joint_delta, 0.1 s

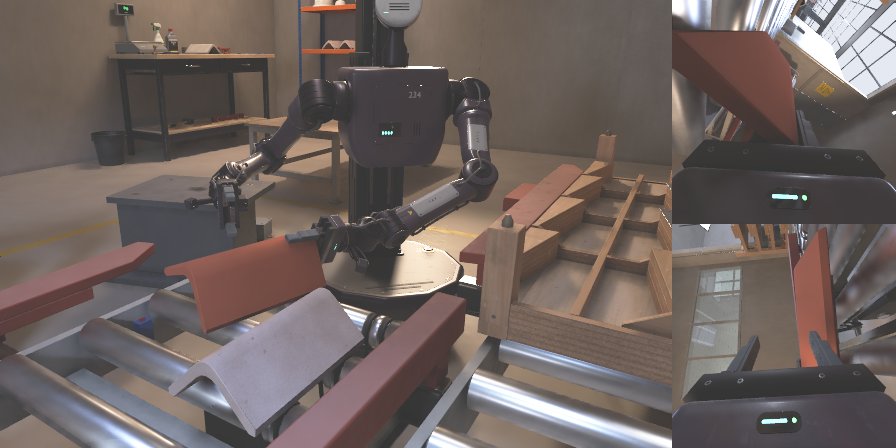R joints -50 22 48 121 -21 18 -47, 407 -481 574, 100 6 -1, -1 0 -100, 72. L joints 50 -9 -95 61 22 5 -8, 484 -363 524, 37 -92 7, 39 23 89, 31. Torso joints 289. Camera 1549 -483 919, -93 19 -31, 20 98 0

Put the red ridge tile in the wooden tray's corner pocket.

R501500498499500500499500 L477504545489492531564469
